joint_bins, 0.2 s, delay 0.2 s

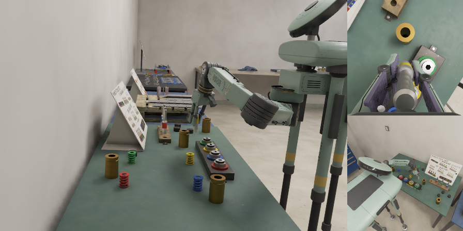R joints -58 97 64 132 -107 -86 -18, 583 -116 151, 16 -28 -95, -87 -50 0, 24. Torso joints 606. Base. Camera 806 1280 485, -9 -97 -22, -100 8 5

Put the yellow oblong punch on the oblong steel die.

111 116 126 138 123 121 152 2 128 128 128 128
